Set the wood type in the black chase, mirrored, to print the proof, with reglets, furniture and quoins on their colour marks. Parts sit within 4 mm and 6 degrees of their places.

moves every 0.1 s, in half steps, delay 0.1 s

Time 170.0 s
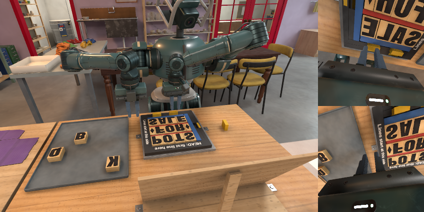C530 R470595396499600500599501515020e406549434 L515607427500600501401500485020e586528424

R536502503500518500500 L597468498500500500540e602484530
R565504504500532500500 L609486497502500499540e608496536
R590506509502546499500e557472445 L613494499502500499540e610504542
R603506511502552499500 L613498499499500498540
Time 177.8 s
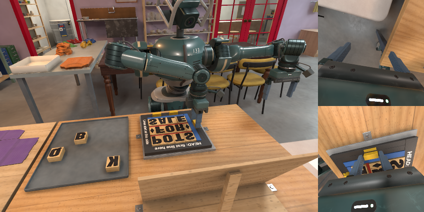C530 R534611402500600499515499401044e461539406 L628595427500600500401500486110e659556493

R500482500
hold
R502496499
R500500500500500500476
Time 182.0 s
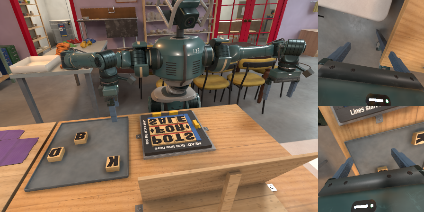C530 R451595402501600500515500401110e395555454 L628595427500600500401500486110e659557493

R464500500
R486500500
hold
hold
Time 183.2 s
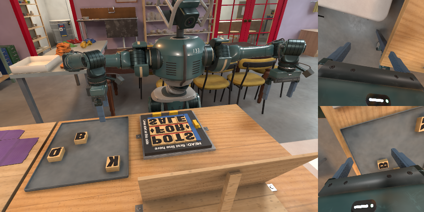C530 R439595402500600500515500401110e393558459 L628595427500600500401500486110e659556493

done
